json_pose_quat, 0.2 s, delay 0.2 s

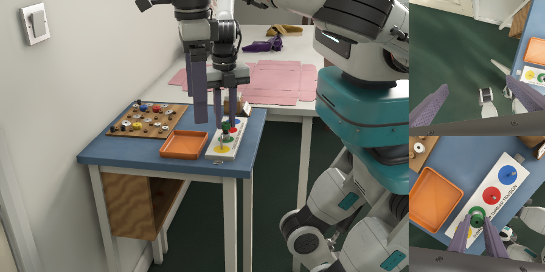R 378 -133 67, 0 0 -100, -99 -13 0, 28. L 481 166 258, 0 0 -100, 0 -100 0, 128. Base. Camera 544 917 561, -9 -89 -45, -99 12 -4
{"right": {"position": [0.378, -0.133, 0.067], "rotation": [0.001, -0.753, 0.658, -0.001], "gripper": 0.028}, "left": {"position": [0.481, 0.166, 0.258], "rotation": [0.000, 1.000, 0.000, 0.000], "gripper": 0.128}, "base": [0.000, 0.000, 0.000]}

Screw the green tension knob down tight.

{"right": {"position": [0.378, -0.134, 0.067], "rotation": [0.001, -0.429, 0.903, -0.002], "gripper": 0.020}}
